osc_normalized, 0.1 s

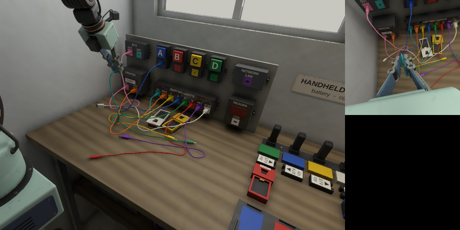R 520 166 1050, 53 11 -84, 21 -98 0, 11. Base. Camera -10 -394 1307, 75 42 -52, 53 -84 8

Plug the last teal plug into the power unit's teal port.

[0.094, 0.070, 0.012, 0.004, -0.018, -0.013, 0.99, 0.000, 0.000, 0.000]
